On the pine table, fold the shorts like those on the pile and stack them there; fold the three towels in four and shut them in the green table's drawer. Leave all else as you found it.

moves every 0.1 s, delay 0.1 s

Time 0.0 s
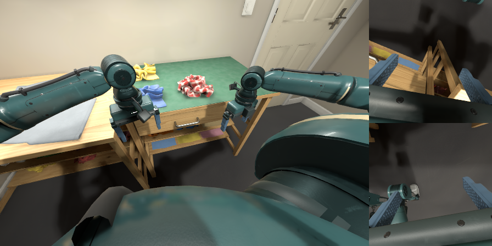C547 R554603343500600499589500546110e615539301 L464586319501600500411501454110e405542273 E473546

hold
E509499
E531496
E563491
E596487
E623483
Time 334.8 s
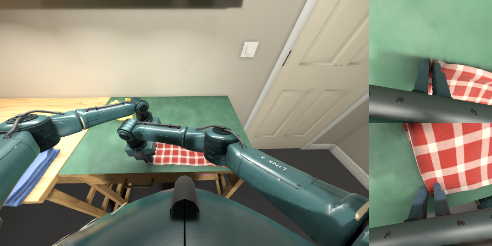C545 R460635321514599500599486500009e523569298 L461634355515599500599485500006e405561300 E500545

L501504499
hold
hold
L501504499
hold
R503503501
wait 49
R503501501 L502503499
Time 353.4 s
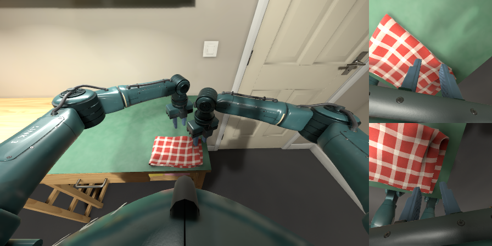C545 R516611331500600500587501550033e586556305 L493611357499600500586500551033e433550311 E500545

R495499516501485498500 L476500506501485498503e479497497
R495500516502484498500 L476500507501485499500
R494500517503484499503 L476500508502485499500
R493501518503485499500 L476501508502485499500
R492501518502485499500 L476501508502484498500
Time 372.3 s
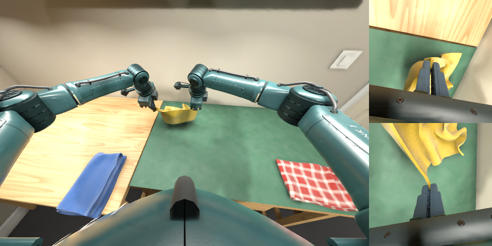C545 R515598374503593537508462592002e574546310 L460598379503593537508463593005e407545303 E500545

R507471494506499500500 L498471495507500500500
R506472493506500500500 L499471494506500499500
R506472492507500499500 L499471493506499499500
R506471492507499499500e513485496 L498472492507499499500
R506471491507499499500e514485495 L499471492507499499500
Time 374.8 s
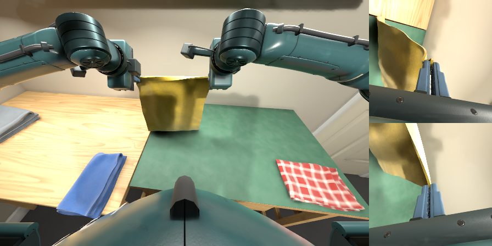C545 R522548351500564577500423564002e596525301 L461548352501564577500423564005e389529290 E500545

hold
hold
hold
hold
R501502499499501500500 L499502499499499501500
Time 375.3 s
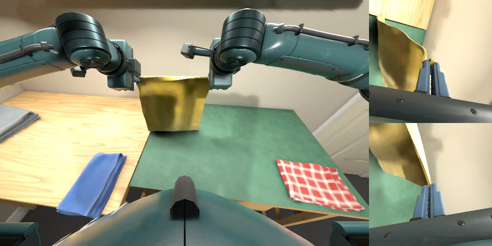C545 R522548351500564577500423564002e596525301 L461548352501564577500423564005e389529290 E500545

R501503497497501500500 L499504497497499501500
R502505495495501499500 L499505495495500501500
R502506494494501499500 L499505494494500500500
R501506493494501500500 L500506493493499500500
R501506493494501500500e500496499 L500506493493499501500
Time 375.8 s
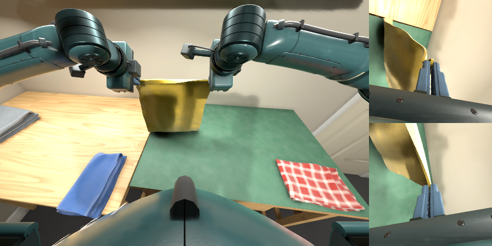C545 R523550348500570571501429570002e596526301 L461551348501571571501429571005e390529290 E500545

R502505495495500499500e500497499 L500504495495499501500e502495501
R501503497496500499500 L499503497497499501500
R501502499 L499502499
R501501500499501500500 L499502500499500500500
R501501501 L499501500499500500500
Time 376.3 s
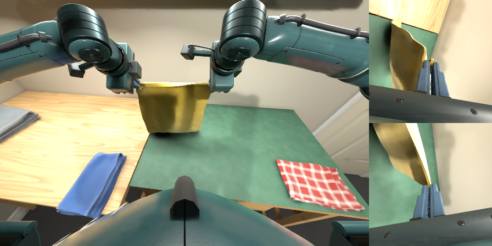C545 R523552346501574567501433574002e596525301 L461552347500574567501433574005e390527290 E500545

hold
hold
hold
hold
hold
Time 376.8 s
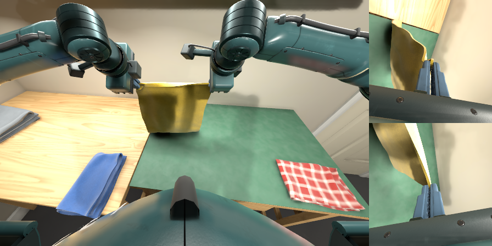C545 R523552346501574567501433574002e596525301 L461552347500574567501433574005e390527290 E500545

B498500498
B488499489
B472498476
B459498465
B454498460
B457498464
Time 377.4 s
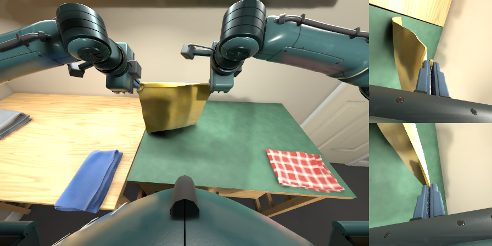C545 R523552346501574567501433574002e597525297 L461551347500574567501433574005e391527290 E500545

B470499474
B487500488
hold
hold
hold
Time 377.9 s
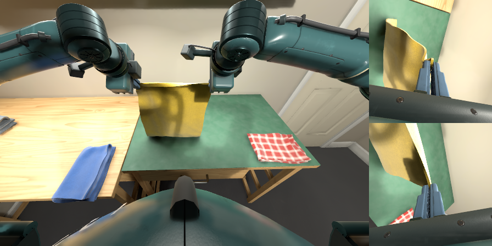C545 R523552346501574567500433574002e596525301 L461552347500574567501433574005e390527290 E500545

L500500499
hold
hold
hold
hold
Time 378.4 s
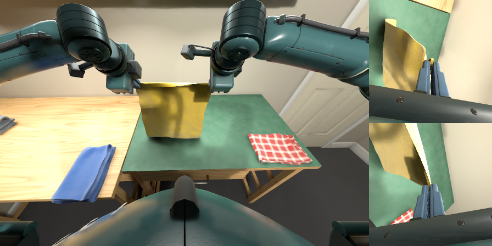C545 R523552346501574567501433574002e596525301 L461552347500574567501433574005e390527290 E500545

R500500500500500500500 L500500500500500500500
hold
hold
hold
hold
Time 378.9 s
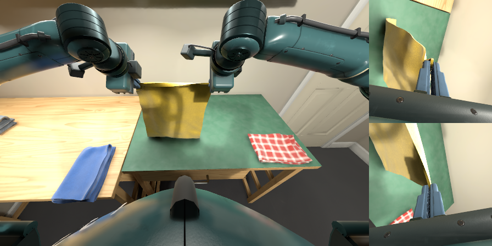C545 R523552346500574567500433574002e596525301 L461551347500574567501433574005e390527290 E500545

hold
hold
R501501496498500500500 L500501496498500500500
R501502492495500500500 L500502491495500500500
R501503487492500500500 L500503487492500500500
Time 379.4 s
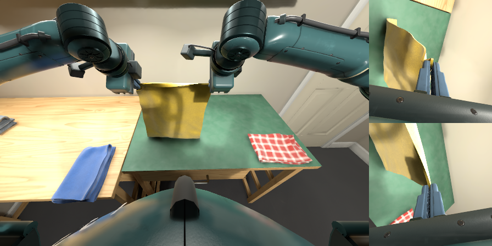C545 R523552345500575566500434575002e596525301 L461552345500576566501434576005e390527290 E500545

R500504484490500500500 L501504484490499500500
R500505482489500500500 L501505482489499500500
R501506482488500500500 L501505482489500500500
R500506483488500500500 L500506483489500500500
R500507483489500500500 L500507483489500500500
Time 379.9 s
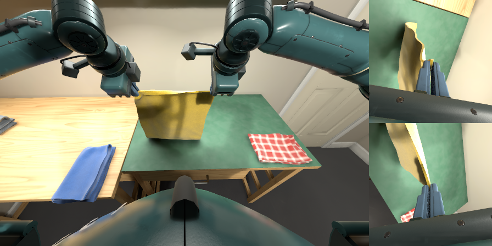C545 R523554336500587550500450587002e595525301 L462555336500587550500450587005e391526291 E500545

R500508483489500500500 L500507483489500500500
R500508483489500500500e500496499 L500508483489500500500
R500509484489500500500e502491497 L500509483489500500500
R500509485489500500500e501495498 L500509484489500500500
R501507488492500500500 L500507488492500500500
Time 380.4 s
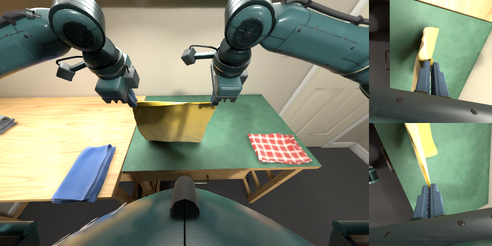C545 R523559327500595531500469595002e596523301 L462559327500595531500469595005e391528292 E500545

R501505493495500500500 L500505493495500500500
R500502496497500500500
hold
R500500500
hold
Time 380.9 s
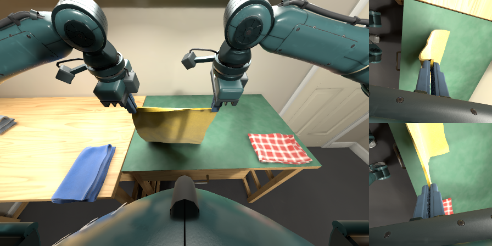C545 R523560324500597524500476597002e596524301 L462561324500597525500475597005e391528292 E500545

hold
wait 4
R499504497499500500500 L499504497499500500500
R498510494498500500500 L498508493498500501500
R497516491497500499500 L496514490497499501500
R496519489497500499500 L495518487497499500500
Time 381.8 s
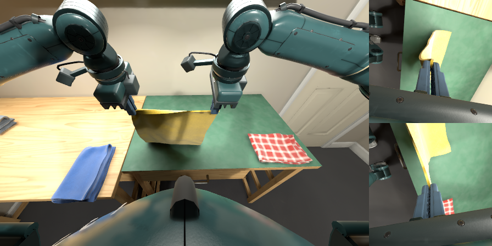C545 R522563322500597523500477597002e595526301 L461563322500597523500477597005e390529291 E500545

R494521489497500500500 L495519487497500500500e491506493
R494521489496500500500 L495519487496500500500
R495521488496500500500 L495520488496500500500
R495520488496500500500 L495520488496500500500
R495521488496500500500 L494520488496500500500
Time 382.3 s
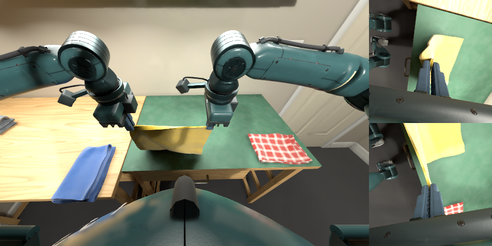C545 R519575316500599516500484599002e593532303 L459574315500599516500484599005e386534288 E500545

R495521489496500500500 L494520488496500500500
R495522492496500500500 L495522492496500500500
R496523497496500500500 L496523497496500500500
R497522504496500500500 L497523503496500500500
R499521509496500500500 L497521509496500500500
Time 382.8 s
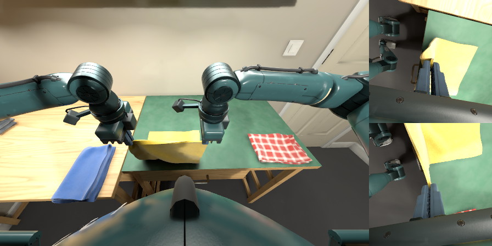C545 R517587312501600509500491600002e591539305 L456586311500600509500491600005e384540285 E500545

R499518514496500500500 L498518513496500500500
R499515517497500500500e498506501 L499515517497500500500
R500513519497500500500e498504501 L499513519498500501500
R500510520e498504501 L499510520498500501500
R500509521498500500500e495504502 L500509522498500500500
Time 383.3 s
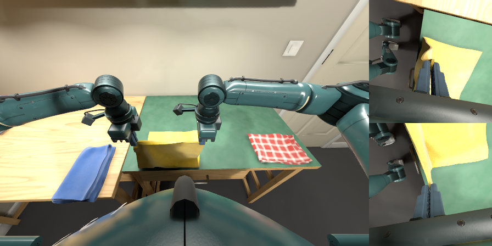C545 R516597321500600503500497600002e590543306 L455596320499600502500498600005e387544289 E500545

R500509522498500500500 L500509522498500500500
R500510522498500500500 L499510522498500500500
R500511521498500500500 L499511521
R500512520 L500512520499500500500
R501512519499500500500 L499513519499500500500
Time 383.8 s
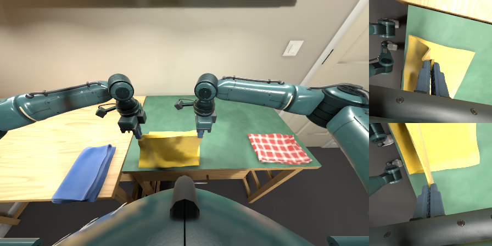C545 R516602333500600499500501600002e586546307 L455601332500600499500501600005e392547293 E500545

R501513519498500500500 L499513519499500500500
R500513520 L499513519498500500500e510502508
R500514520499500500500 L500514519
R501514519498500500500 L500514519499500500500
R501514518 L499514519499500500500
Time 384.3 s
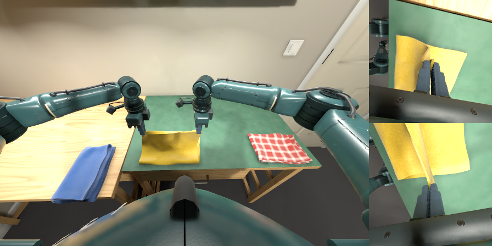C545 R516610344500600495500505600002e580550308 L455608343500600495500505600005e398549298 E500545

R501515518499500500500 L499515518498500501500
R500516518498500499500 L500515518498500501500
R501516518498500499500 L499516517498500500500
R500516517498500500500 L499517517
R500517516498500500500 L499516517499500500500
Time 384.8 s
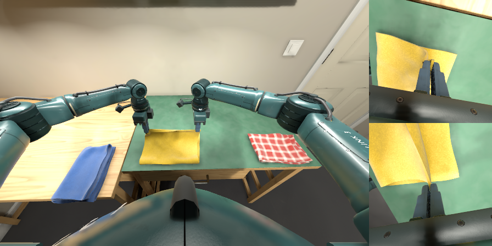C545 R516618354500600492499508600002e572554310 L455617353500600491500509600005e407553302 E500545

R501518516497500500500 L499517516498500501500
R501517515497500500500 L500517514497500501500
R501513510498501499500 L500512510497500500500
R501508506499500499500 L499507506
R501503503499500500500 L499504503
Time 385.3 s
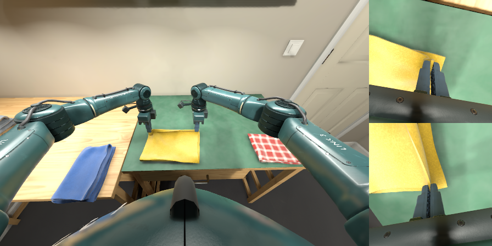C545 R516627361500599487500513599002e561558310 L455625360500599486500514599005e416557305 E500545

hold
hold
hold
R500501501 L499500500499500501500
R500502502498500499500 L499501501498500501500
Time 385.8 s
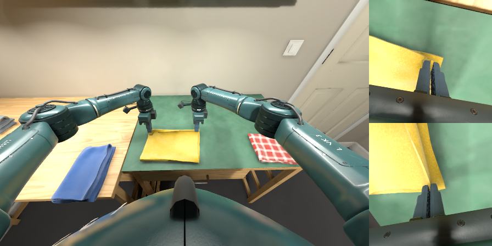C545 R516627362500599486500514599002e560558310 L455626361500599485500515599005e417557306 E500545

R500503503497500499500 L500502501498500500500
R500504503497500500500 L500503500497500500500
R500505504497500500500 L499503500497500500500
R501504504497500500500 L500502501497500500500
R501503502 L500502501
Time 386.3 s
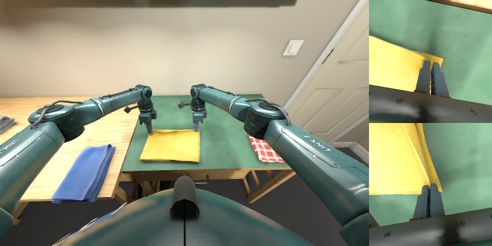C545 R516629363500598480500520598002e551559310 L455628361500598480500520598005e421558307 E500545

R501502501499500499500 L499501500499501501500
L499501500
hold
hold
hold
R501500502501500500510 L500500501502500500506
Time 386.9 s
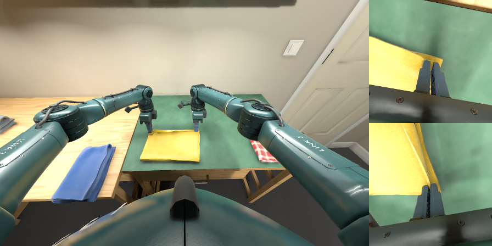C545 R516630364500598480500520598002e549559310 L455628361499598479501521598005e422558307 E500545

R501500504503500500512 L500500503504500500512
R500500504504500500500 L500500504504500500500
R499500503505500500507 L501500503504500500506
R499500503505500500500 L500500503505500500500
R499499503504500500506 L500500503505500500506
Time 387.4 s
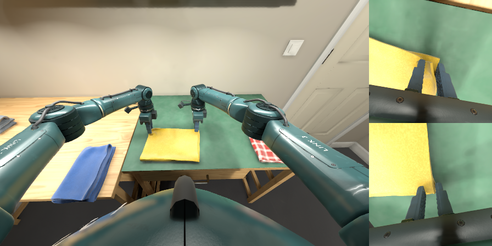C545 R516630365501599486500514599021e554559310 L455628363499599486500514599023e418558306 E500545

R500499503504500500500e508496501 L500500503504500500500e495496499
R500500504504500500506 L500500504504500500506
R500501504 L501499504
R500501503501500500506 L500500503501500500506
R500500503 L500500503
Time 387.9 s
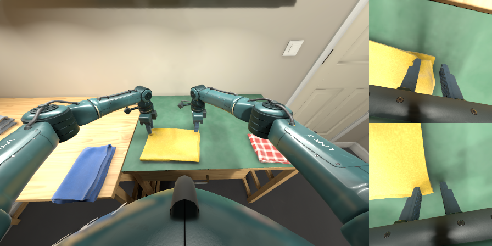C545 R516630367501600492500508600038e555558310 L455628365499600493500507600039e417557306 E500545

R500500504 L500500504
R500499506 L500500506
R500497508 L500498508
R500491508 L500491508
R499484506 L500483506
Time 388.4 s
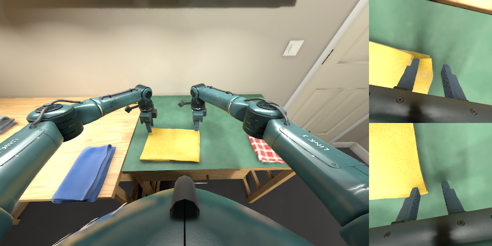C545 R516629371501600492500508600039e550557310 L455628368499600493500507600041e420557307 E500545

R500474503 L500474503
R500469500 L500470500
R500480499 L500480499
R500494499 L500493499
hold
